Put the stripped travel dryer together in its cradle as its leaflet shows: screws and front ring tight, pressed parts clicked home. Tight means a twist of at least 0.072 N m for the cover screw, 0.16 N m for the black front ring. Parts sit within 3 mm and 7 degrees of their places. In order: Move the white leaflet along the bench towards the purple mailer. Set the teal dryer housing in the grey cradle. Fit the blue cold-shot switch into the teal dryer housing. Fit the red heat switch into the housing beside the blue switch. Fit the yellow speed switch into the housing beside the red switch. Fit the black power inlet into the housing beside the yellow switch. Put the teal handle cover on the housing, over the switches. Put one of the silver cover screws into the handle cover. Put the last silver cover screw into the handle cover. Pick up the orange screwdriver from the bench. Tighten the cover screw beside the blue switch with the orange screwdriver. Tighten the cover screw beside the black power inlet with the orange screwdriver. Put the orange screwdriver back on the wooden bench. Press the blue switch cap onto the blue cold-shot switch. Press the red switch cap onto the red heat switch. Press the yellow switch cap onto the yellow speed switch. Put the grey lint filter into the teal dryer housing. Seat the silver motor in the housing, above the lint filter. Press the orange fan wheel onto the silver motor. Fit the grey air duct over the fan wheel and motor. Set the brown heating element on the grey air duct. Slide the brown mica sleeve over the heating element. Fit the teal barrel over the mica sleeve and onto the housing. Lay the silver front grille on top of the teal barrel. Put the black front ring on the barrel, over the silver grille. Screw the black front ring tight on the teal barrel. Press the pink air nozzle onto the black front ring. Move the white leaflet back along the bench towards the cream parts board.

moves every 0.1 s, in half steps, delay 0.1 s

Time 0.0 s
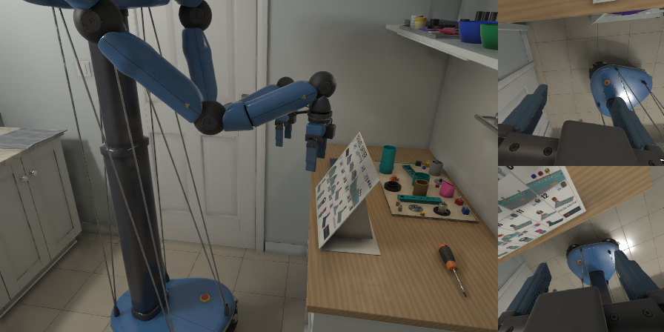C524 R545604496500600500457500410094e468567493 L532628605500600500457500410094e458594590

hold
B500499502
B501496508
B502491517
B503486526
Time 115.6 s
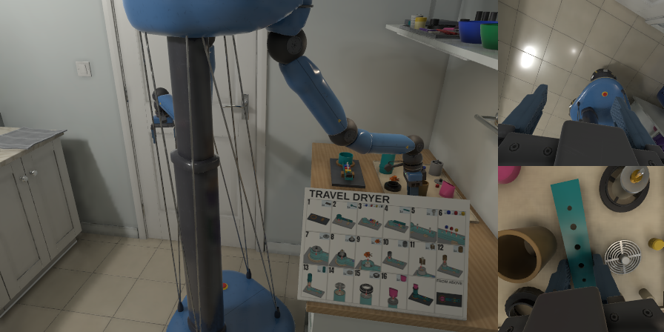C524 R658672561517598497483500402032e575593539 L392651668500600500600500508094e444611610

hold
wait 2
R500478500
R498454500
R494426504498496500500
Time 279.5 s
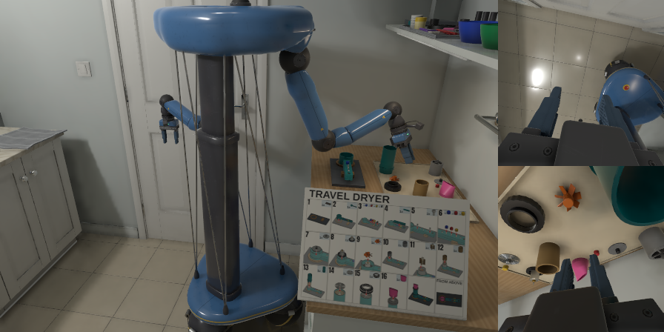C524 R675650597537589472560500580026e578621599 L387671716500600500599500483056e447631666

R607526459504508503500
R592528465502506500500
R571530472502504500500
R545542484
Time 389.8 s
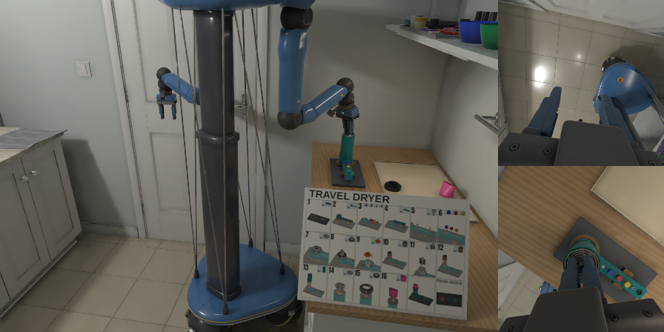C524 R612632645524596517559500419010e535596590 L387636716500600500599500483056e447596666

R500506500492500511500
R502506500485500520500
R504504503490500515500
hold
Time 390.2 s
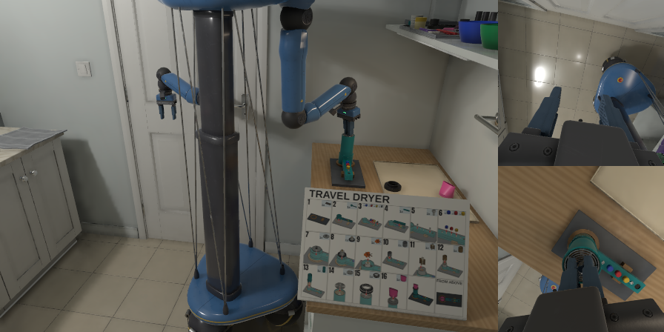C524 R612633645514598510559500419010e541596594 L387636716500600500599500483056e447596666

hold
R498498498500500500500
hold
hold
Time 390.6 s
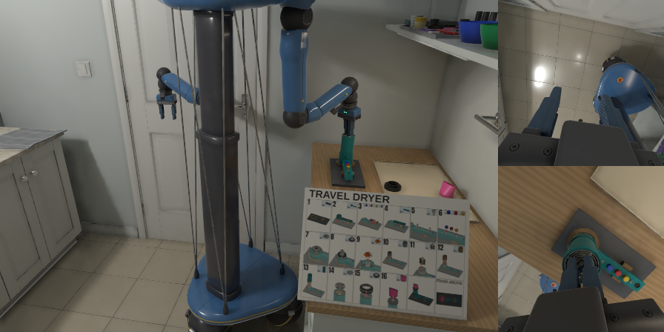C524 R612633645514599510559500419010e541596594 L387636716500600501599500483056e447596666

hold
R500502500500500500510
R500502500500500500507
hold
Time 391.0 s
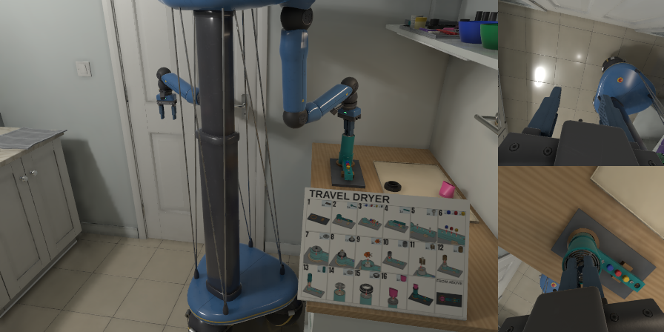C524 R612634645514599510559500419013e541596594 L387636716500600500599500483056e447596666

hold
hold
hold
hold
hold
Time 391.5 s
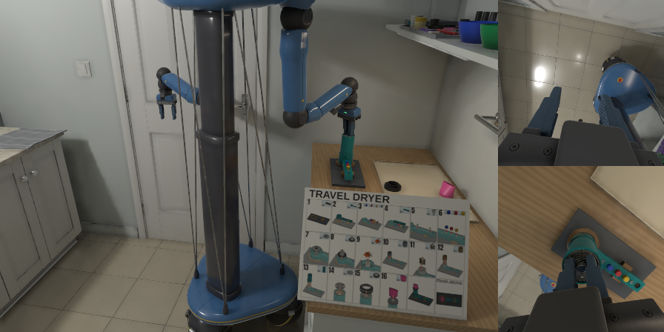C524 R612634645514599510559500419017e541596594 L387636716500600500599500483056e447596666

R500480500
R503460496
R510458485500502500500
R519468470498506502540
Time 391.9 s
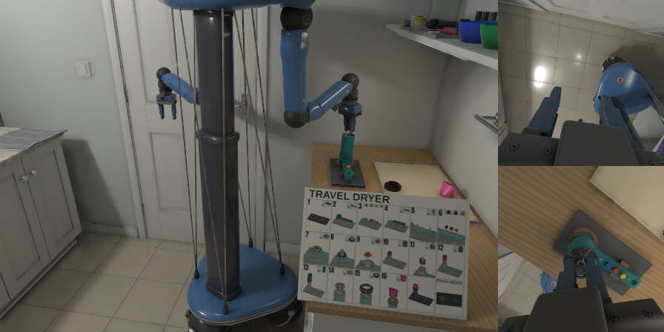C524 R613627644514598510559500419017e543596595 L387636716500600500599500483056e447596666

R534486446497512504540
R550504422497518506540
R558524407495526505540
R561540402495532507540
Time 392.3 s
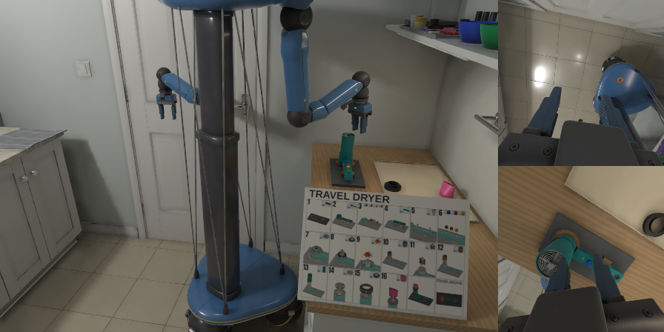C524 R623628628511599506547500412050e547596595 L387636716500600500599500483056e447596666

R559554404495534509534
R556564409495534509500
R555572413497532508500
R553576417497530508500
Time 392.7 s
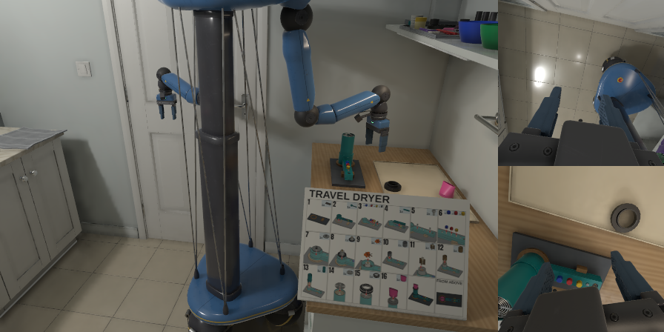C524 R634639610505600502526501404084e553595595 L387636716500600500599500483056e447596666

R550578422497526506500
R545578428497520504500
R537568439498514502500
R529556454498510502500
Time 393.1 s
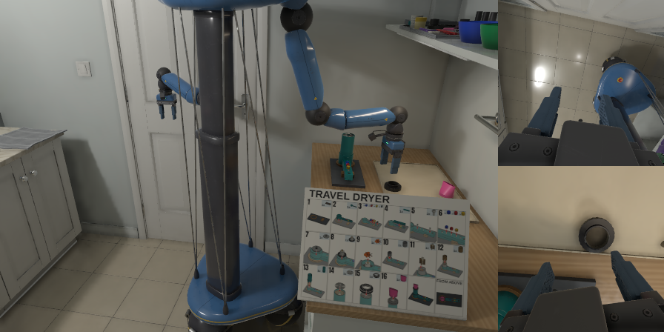C524 R646658592500600501508501400084e566592592 L387636716500600500599500483056e447596666

R518540472
R508524485500502500500
R503512494
hold
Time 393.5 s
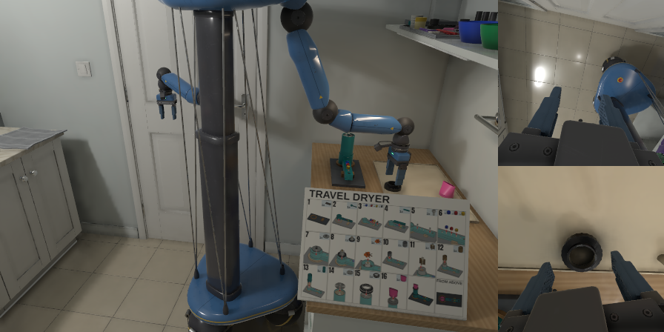C524 R648664588499600500505501400084e570590590 L387636716500600500599500483056e447596666

hold
hold
R500514500
R500530498
R502534498
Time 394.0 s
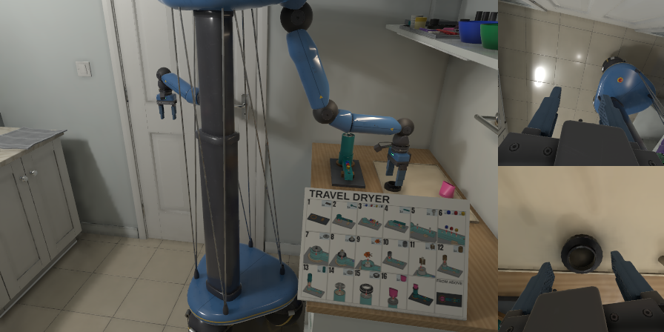C524 R648667588500600500505500400084e571590590 L387636716500600500599500483056e447596666

R502532500
R500522500
R498512500
hold
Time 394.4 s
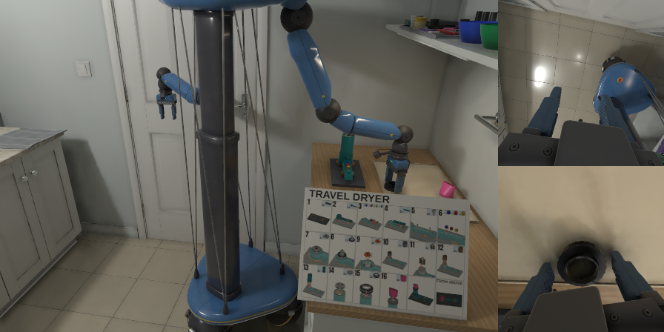C524 R649673588500600500505500400084e573589590 L387636716500600500599500483056e447596666

hold
R500500500500500500460
R500500500500500500460
R502500500500500500460
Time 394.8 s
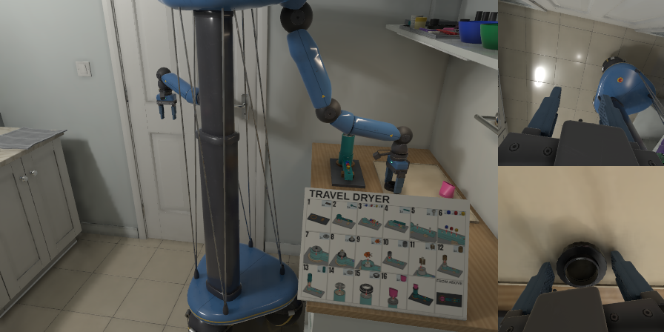C524 R648673588500600500505500400084e573589590 L387636716500600500599500483056e447596666

R500500500
R500498500500500500460
R500498500500500500490
R500500500500500500490
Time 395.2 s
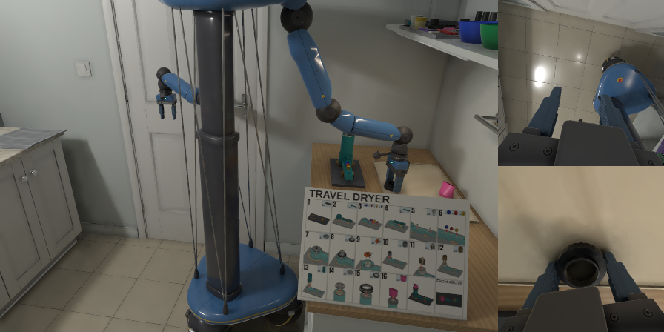C524 R648673588500600500505500400067e573589590 L387636716500600500599500483056e447596666

R500500500500500500490
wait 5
R497472506500494500500
R496448514500484500500
R494448529498458500500
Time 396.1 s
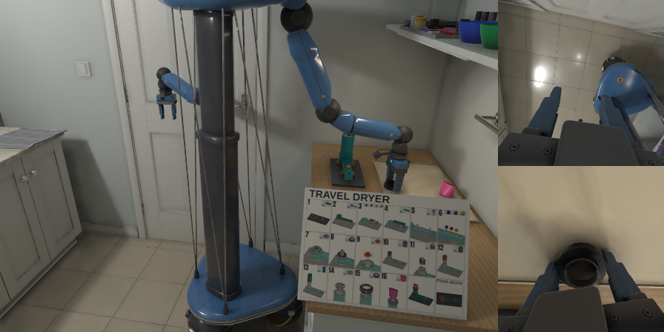C524 R648671588500600500507500400066e572590590 L387636716500600500599500483056e447596666

R490456543498430502500
R489466545497418504500
R490476539498416502500
R493480535498414502500
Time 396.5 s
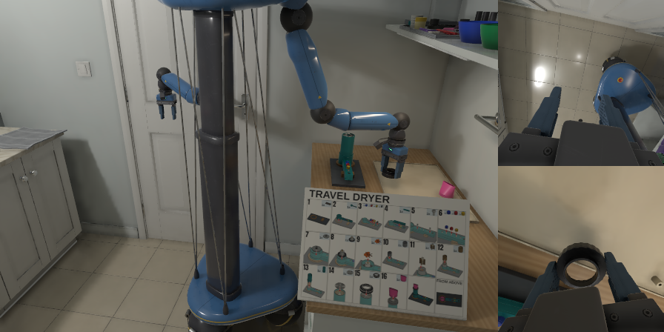C524 R647661596499600498551499414066e568591593 L387636716500600500599500483056e447596666

R495480534496414501500
R495482532496414499500
R494484529498416500500
R493486531498414500500
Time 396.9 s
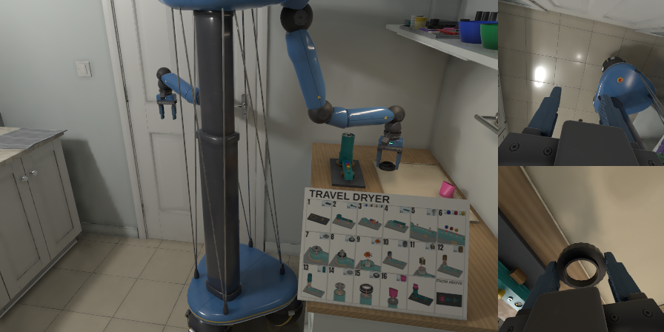C524 R645656605501600496596498471066e565592596 L387636716500600500599500483056e447596666

R493486531498414498500
R495486532498414498500
R495486534498414498500
R495488536498414498500
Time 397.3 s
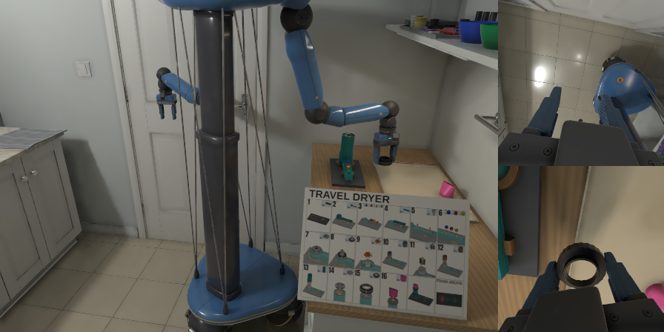C524 R644653611505600496596496529066e563593597 L387636716500600500599500483056e447596666

R494488538499414496500
R492488541501414496500
R491488545501416496500
R492490543500432498500
